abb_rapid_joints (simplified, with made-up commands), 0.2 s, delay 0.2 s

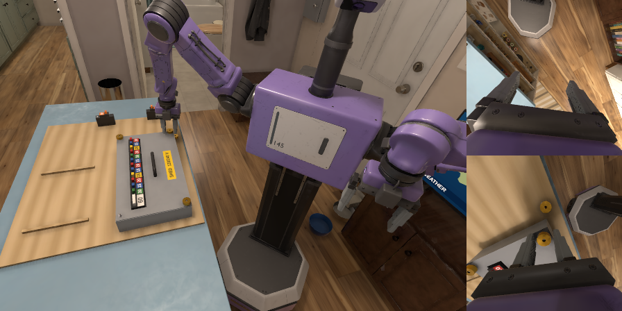R joints 150 27 -86 133 70 -38 -161, 59 -545 910, 0 0 -100, -50 87 0, 37. L joints 148 65 67 137 -13 -116 107, 301 197 1134, 0 0 -100, 0 100 0, 94. Torso joints 764. Base. Camera 743 54 1562, -69 -29 -66, -46 88 9
T_ROB_R: MoveAbsJ [150.0,26.8,-85.9,133.1,69.7,-38.3,-161.2], v10, fine, tool0;
T_ROB_R: g_MoveTo 37.1;
T_ROB_L: MoveAbsJ [148.0,65.2,67.0,137.1,-13.5,-116.1,107.4], v10, fine, tool0;
T_ROB_L: g_MoveTo 94.0;
Set_torso [763.9];
Set_base [0.0,0.0,0.0];

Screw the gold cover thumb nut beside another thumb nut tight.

T_ROB_R: MoveAbsJ [145.3,26.5,-84.9,133.1,75.7,-42.1,-125.6], v100, fine, tool0;
T_ROB_R: g_MoveTo 0.1;
T_ROB_L: MoveAbsJ [148.0,65.3,67.0,137.1,-13.6,-116.1,107.4], v10, fine, tool0;
Set_base [-0.1,0.0,0.0];
